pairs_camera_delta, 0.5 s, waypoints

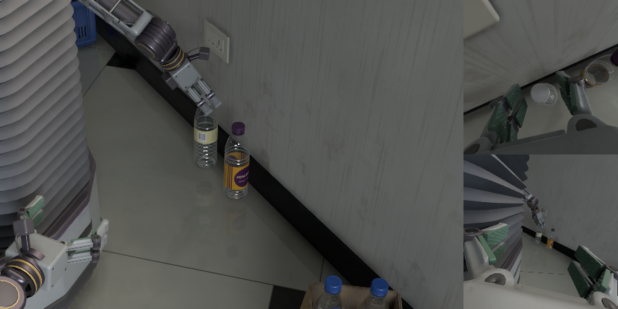R -276 111 1237, 31 -50 81, 93 32 -16, 112. L -67 -145 1809, 47 54 70, 41 57 -71, 66. Camera 1184, 3 -80 -60

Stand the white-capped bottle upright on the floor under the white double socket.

R: rotation rx=+0.0 ry=+0.0 rz=-0.1 | L: position x=-36 y=-36 z=-49 rotation rx=+0.1 ry=-0.1 rz=+0.0
